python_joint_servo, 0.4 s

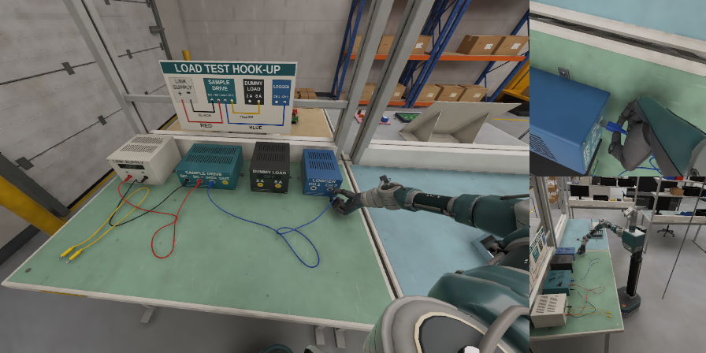R joints 79 93 -118 83 -15 33 -100, 467 -494 49, 83 55 -9, -6 -7 -100, 2, tips 18 34 106, 18 57 108, 6 45 63, -10 43 56, -22 42 51. Torso joints 728. Base. Head -25 42. Camera 128 -42 606, 67 -31 -67, -42 -91 0
arm.servo_j([1.384, 1.622, -2.057, 1.455, -0.261, 0.584, -1.752])
arm.gripper.move(0.002)
arm.move_thumb(0.018, 0.034, 0.106)
arm.move_index(0.018, 0.057, 0.108)
arm.move_middle(0.006, 0.045, 0.063)
arm.move_ring(-0.010, 0.043, 0.056)
arm.move_little(-0.022, 0.042, 0.051)
torso.move(0.728)
base.move(0.000, 0.000, 0.000)
head.move(-0.434, 0.732)

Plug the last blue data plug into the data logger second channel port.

arm.servo_j([1.383, 1.603, -2.056, 1.427, -0.251, 0.593, -1.754])
arm.gripper.move(0.000)
arm.move_thumb(0.019, 0.041, 0.103)
arm.move_index(0.020, 0.051, 0.104)
arm.move_ring(-0.011, 0.044, 0.056)
arm.move_little(-0.021, 0.042, 0.051)
head.move(-0.433, 0.732)
